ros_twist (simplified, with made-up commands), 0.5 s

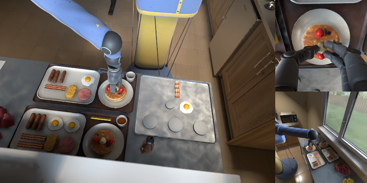R 589 -298 85, -2 0 -100, -98 17 2, 12, tips 0 -17 176, 15 17 178, -15 18 178. Base. Camera 1116 -227 938, -51 6 -86, -1 100 7

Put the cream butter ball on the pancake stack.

twist: {linear: {x: 0.001, y: -0.002, z: -0.022}, angular: {x: 0.00, y: 0.00, z: 0.00}}
gripper: {position: 0.012}
thumb: {thumb_x: 0.000, thumb_y: -0.007, thumb_z: 0.002}
index: {index_x: 0.000, index_y: 0.005, index_z: 0.003}
middle: {middle_x: 0.000, middle_y: 0.007, middle_z: 0.003}
cmd_vel: {linear: {x: 0.000, y: 0.000}, angular: {z: 0.000}}
